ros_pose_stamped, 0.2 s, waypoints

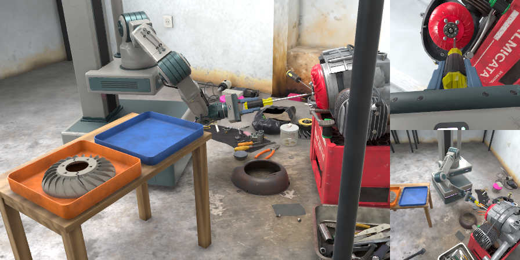R 559 -16 335, 97 13 19, 23 -54 -81, 31. Base. Camera 746 -1589 952, -25 87 -42, 97 25 -6
pose: {position: {x: 0.5587, y: -0.0158, z: 0.3348}, orientation: {x: -0.583, y: 0.258, z: -0.657, w: 0.403}}
gripper: {position: 0.0308}
base: {forward: 0.0000, left: 0.0000, turn_left: 0.000}

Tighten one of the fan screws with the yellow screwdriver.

pose: {position: {x: 0.5596, y: -0.0166, z: 0.3347}, orientation: {x: -0.631, y: 0.090, z: -0.743, w: 0.204}}
gripper: {position: 0.0211}
